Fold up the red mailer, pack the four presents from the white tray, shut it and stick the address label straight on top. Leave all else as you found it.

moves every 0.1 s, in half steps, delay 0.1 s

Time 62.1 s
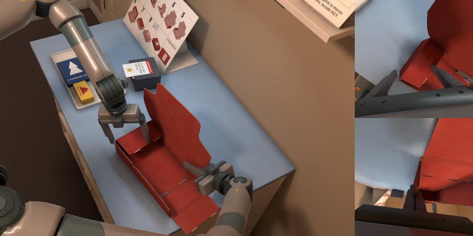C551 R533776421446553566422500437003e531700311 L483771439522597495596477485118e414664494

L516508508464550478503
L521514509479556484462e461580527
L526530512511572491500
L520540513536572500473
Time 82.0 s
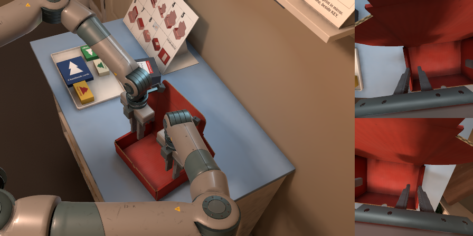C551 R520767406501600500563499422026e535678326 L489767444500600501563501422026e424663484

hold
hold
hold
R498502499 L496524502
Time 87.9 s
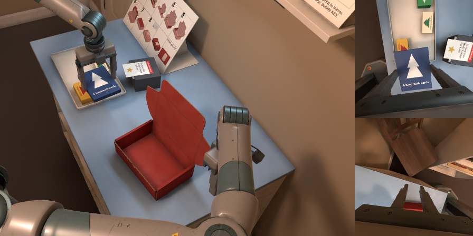C551 R552738377502599484423491437039e533662305 L451756491499600500583501556110e372656512

L607494367499492497500e637498445
L607494367499492497500e637500435
L605496366498492499500e635506426
L604500368500494500500
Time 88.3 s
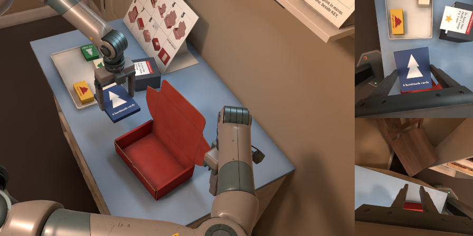C551 R553738377502599484423491437039e533662305 L471755468500600500580500560110e396655503

L604506368501494498500
L602514371499494497500
L593520382
L578524400
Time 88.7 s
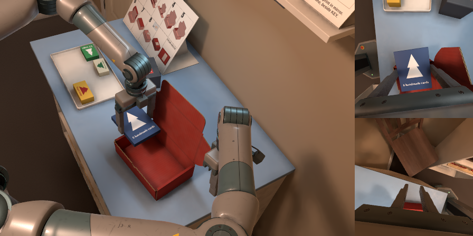C551 R553738377502599484423491437039e533662305 L489757445499600500578501563110e419658488

L556520429e563526434
L535514454
L517506478
hold
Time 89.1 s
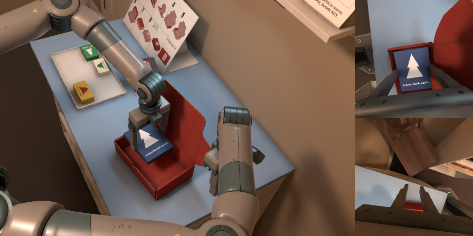C551 R553738377502599484423491437039e533662305 L499761433500600500578500563110e431662476

hold
hold
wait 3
R494498501 L494498501
hold
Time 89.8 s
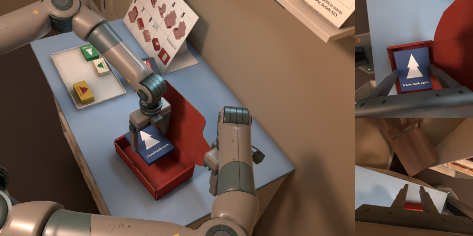C551 R553738377502599484423491437039e533662305 L500761432500600500578500563110e432663475

hold
R497496501
hold
hold
L494532501
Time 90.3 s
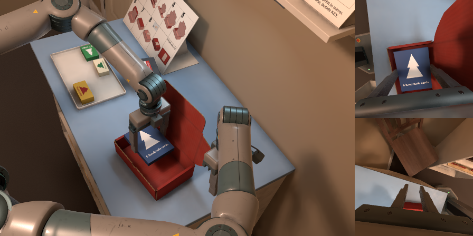C551 R552738377502599484423491437039e533662305 L499761432500600500578500563110e432662475

L494568501
L494596501
L498598503
L497578501
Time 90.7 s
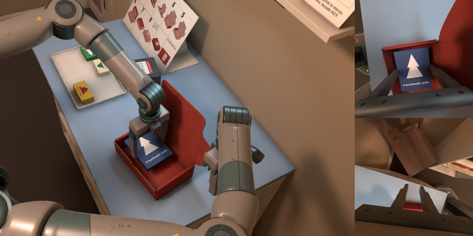C551 R552738377502599484423492437039e533662305 L499773432500600499578501563110e433669475

L497552501
L497524498
hold
L497500501
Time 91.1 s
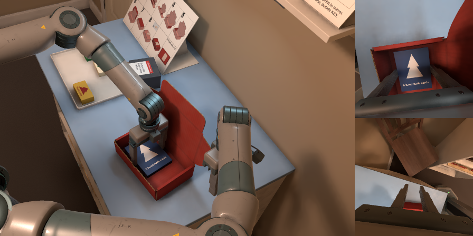C551 R552738377502599484423492437039e533662305 L499782432500600500578500563110e434677474

hold
hold
L497498501500500500514
L497498501500500500510
hold
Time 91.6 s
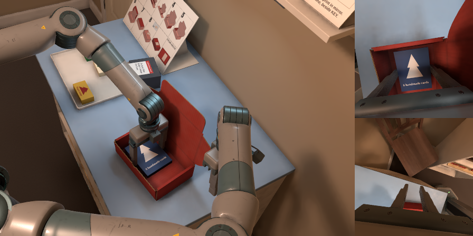C551 R552738377502599484423491437039e533662305 L499782432500600500578500563123e434677474

hold
L497474498
L497432501
L492386504
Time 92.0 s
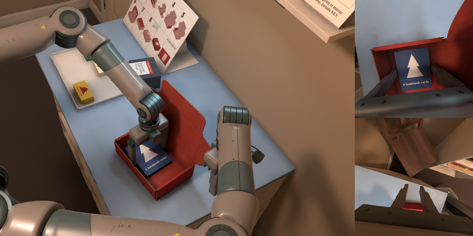C551 R552738377502599484423491437039e533662305 L499780432500600500578500563120e434676474

L485358512e477406521
L461366534
L432394563
L404434590
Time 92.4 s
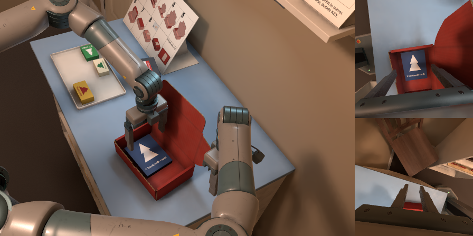C551 R552738377502599484423491437039e533662305 L496758436501600500578499563120e429661478

L387468605499502502500
L383490615499506502460e384484591
L388500622501506503460e383492583
L400502630501506503472e384500574
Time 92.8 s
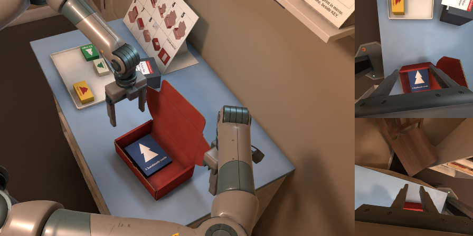C551 R552738377502599484423491437039e533662305 L477752454501600500579499561091e411654494

L413504639501506503500e384508567
L425504647500506500500e390514557
L433506652500506500500e400516546
L439506654502506501500
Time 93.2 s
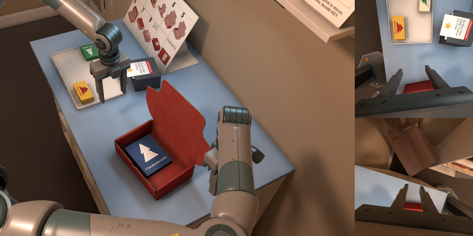C551 R552738377502599484423492437039e533662305 L463753478501600499581500558078e390654506

L441506655502506501500
L442506653502506501500
L440506652502506501500
L442506653500506500500e444522516
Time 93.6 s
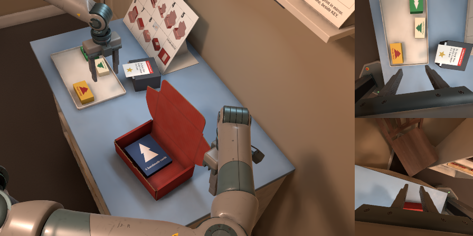C551 R552738377502599484423492437039e533662305 L453754505500600499583500555078e374657512

L442508653500506500500
L442506653503506499500
L443508652503506499500
L441514651503506499500
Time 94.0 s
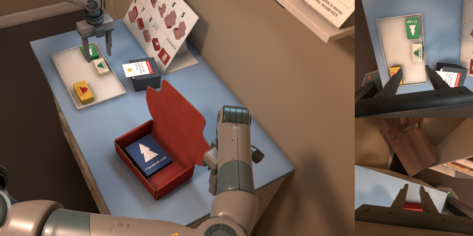C551 R552738377502599484423492437039e533662305 L443756532500600499585500552078e364661515

L437526646502506501500
L436542630502506501500
L440558604503506499500e512546501
L451560573e512542501
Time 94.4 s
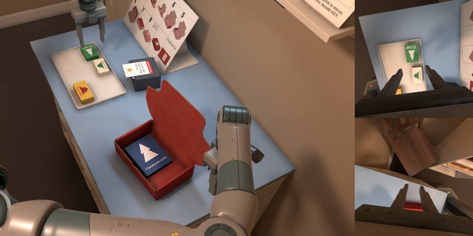C551 R552738378502599484423492437039e533662305 L433761557500600498587501549078e362668516

L466548544
L479528524
hold
hold
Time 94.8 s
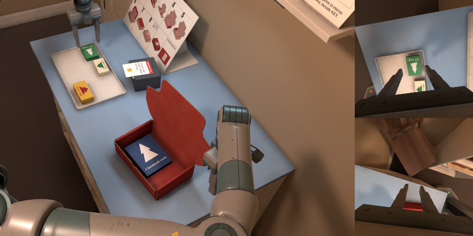C551 R552738378502599484423492437039e533662305 L427769565500600499588500547078e362674516

hold
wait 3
L501498496
hold
hold
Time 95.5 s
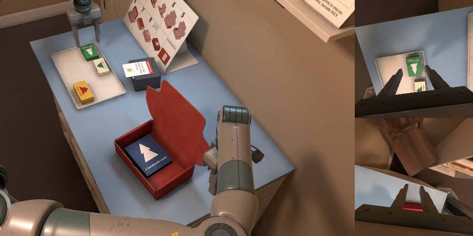C551 R552738377502599484423491437039e533662305 L427769565500600500588500548078e362674516

hold
hold
L498528499
L497556498
L497570498
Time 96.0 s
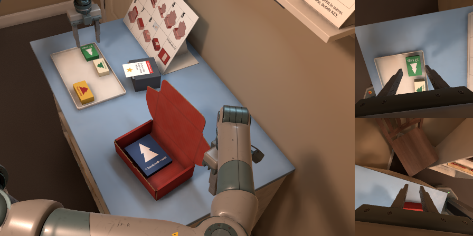C551 R552738377502599484423492437039e533662305 L427770565500600500588500548078e362675516

L498558499
L498534499
L498516499500500500472
hold
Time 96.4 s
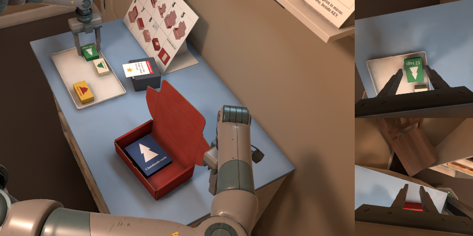C551 R552738378502599484423491437039e533662305 L427781565500600499588500548078e365682515

hold
hold
L497496498
L497482498500500500493
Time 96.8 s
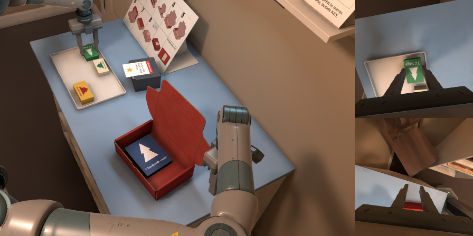C551 R552738377502599484423492437039e533662305 L427782565500600499588500548056e365682515

L499460497500500500504
L507422490
L517394475
L530384443500504500500
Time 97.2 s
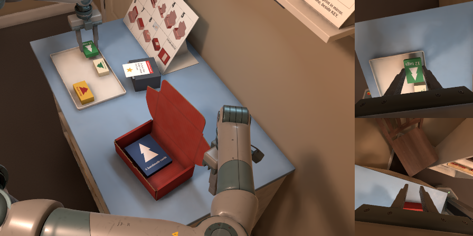C551 R552738378502599484423491437039e533662305 L427776565500600500588500548056e363679516

L544396412500510500500e496430499
L557426382500526500500
L565458361499542502500
L570480350499552502500
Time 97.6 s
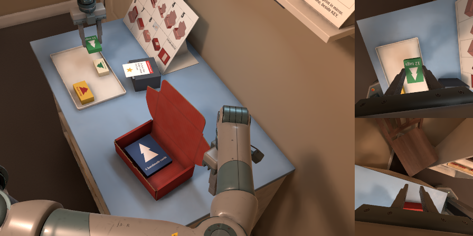C551 R552738377502599484423491437039e533662305 L436758549501600501592499539056e360666516

L571492346497556501500
L571494346498556499500e560486489
L572494344498556499500
L571494346498556499500
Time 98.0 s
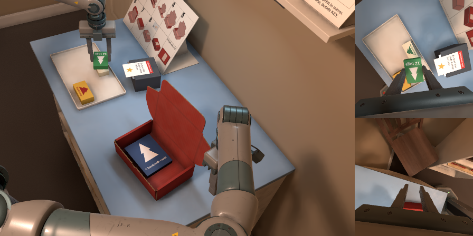C551 R552738378502599484423491437039e533662305 L448756523500600501600500507056e366663515

L569496344497558501500
L570496347497558501500e593496472
L570496347500556500500e600492465
L570494347498556499500e604492459
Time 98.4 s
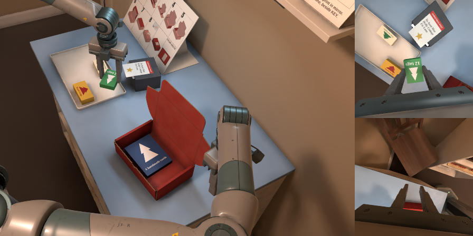C551 R552738377502599484423491437039e533662305 L461755497500600500596500472056e379661511

L571494346498556499500
L570496347498556499500
L572500348500556500500
L575508353500554500500
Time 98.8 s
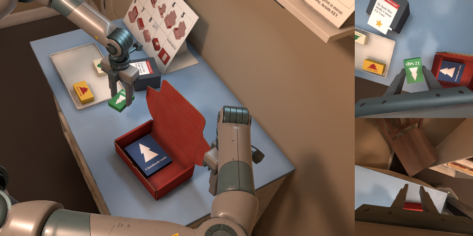C551 R552738377502599484423491437039e533662305 L474755470500600500581500442056e398659503

L581514359498548499500e615520420
L580524375498532499500
L573526397499516497500
L553520427
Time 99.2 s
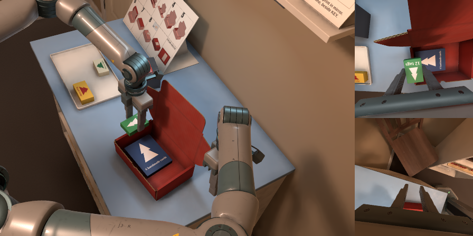C551 R552738377502599484423492437039e533662305 L488758446499600500564501423056e418662490

L535514454
L515506477
hold
L499498497
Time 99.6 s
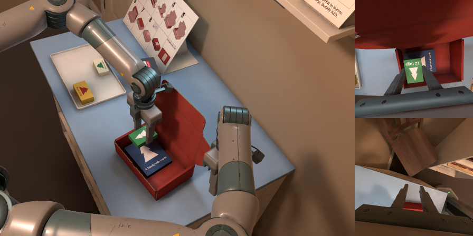C551 R552738377502599484423492437039e533662305 L494761438500600500563500422056e426665482

hold
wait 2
L496498502
L495498504
hold
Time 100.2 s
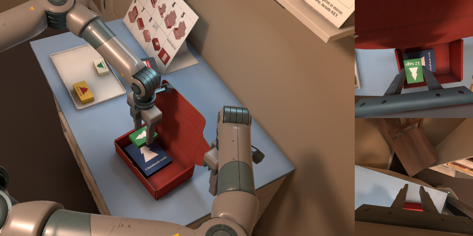C551 R552738377502599484423491437039e533662305 L495761438500600500563500422056e426666482

hold
hold
hold
L497526501
L497552501
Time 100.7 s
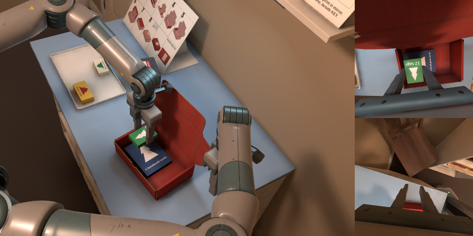C551 R552738377502599484423491437039e533662305 L494761438500600500563500422056e426666482

L497574501
L499574502
L498560499
L496542499
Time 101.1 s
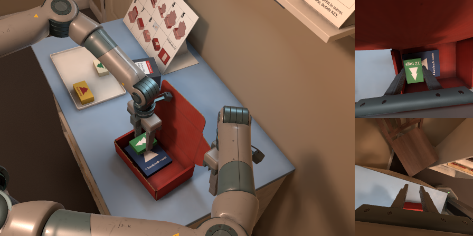C551 R552738377502599484423491437039e533662305 L494773439500600500563500422056e427673481

L497522498
hold
hold
hold
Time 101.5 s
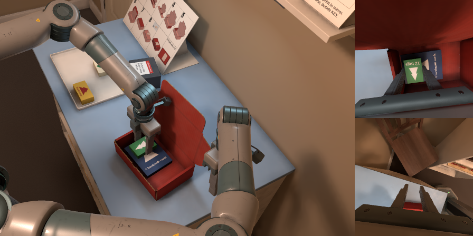C551 R552738377502599484423492437039e533662305 L494777438500600500563500422056e428677481

L497498501500500500514
L497498501500500500510
hold
hold
L497490501
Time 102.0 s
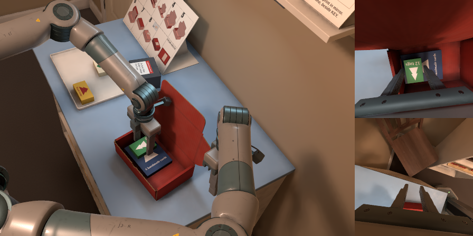C551 R552738377502599484423491437039e533662305 L494777439500600500563500422066e428677481

L497452501
L495406504
L478374519500498500500e471418526
L452372543500492500506e446412546
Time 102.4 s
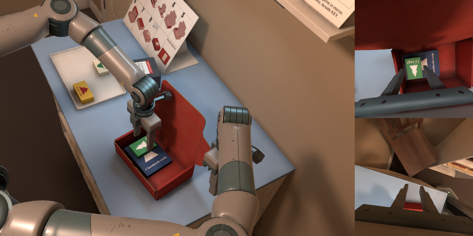C551 R552738377502599484423491437039e533662305 L494768439500600500563500422066e427672482

L421408575500470500500e421430565
L396452599499446502500e395456582
L379488614499430502500e379480588
L373502620499424502500e370488584
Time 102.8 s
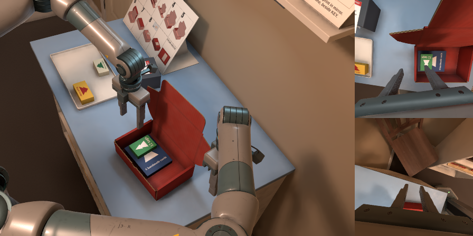C551 R552738377502599484423491437039e533662305 L481754452501600500577500437072e414659492

L372508621499422502500e365494576
L373508620499422502500e362498567
L374510618499424502500e358504559
L374512618500424500500e354506550
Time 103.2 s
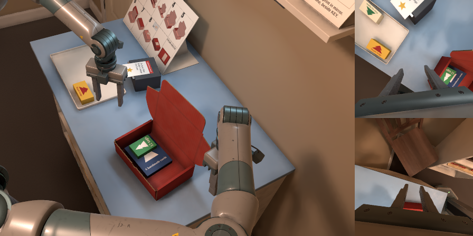C551 R552738377502599484423491437039e533662305 L459755473501600500598499479072e390657507

L376522619502424501500e361514540
L382534616501424503500e372524530
L401552600499432502500e397532521
L422564582499440502500
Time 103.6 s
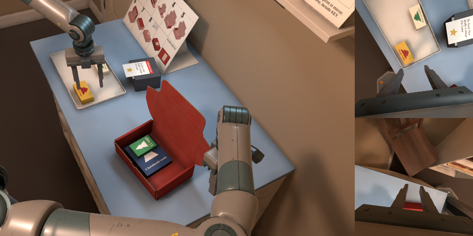C551 R552738377502599484423492437039e533662305 L438759494501600500597500524072e365659514

L448556557502456501500
L469540537502472501500
L485520516502486501500
hold
